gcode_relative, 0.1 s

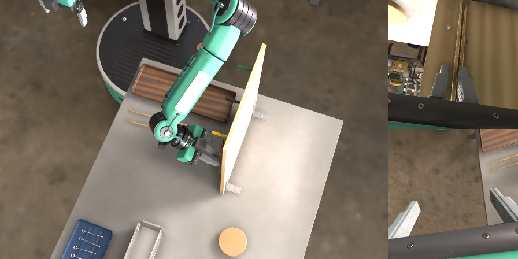R 499 46 423, 0 0 -100, 0 100 0, 110. L 653 586 171, -6 77 -64, -100 -7 1, 16. Camera 1181 790 1759, -34 -18 -92, -40 92 -3

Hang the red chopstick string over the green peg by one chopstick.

T2 G91 G1 X0.0 Y0.9 Z-0.3
